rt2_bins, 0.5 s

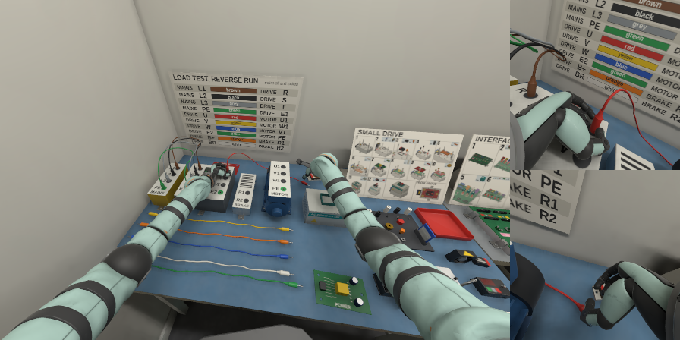R 688 -322 56, 22 26 -94, 77 -63 0, 11, tips 14 23 90, 15 55 92, 5 37 63. L 723 29 92, 39 -82 -41, -90 -43 -1, 10, tips 15 -24 90, 15 -55 91, 5 -36 62. Base. Head -7 36. Camera 135 -11 602, 74 -10 -66, -12 -99 1

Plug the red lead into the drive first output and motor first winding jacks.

0 128 128 126 128 128 128 221 128 128 128 128 128 128 128 128 128 128 128 128 128 128 128 225 128 128 128 128 128 128 128 128 128 128 128 128 128 128
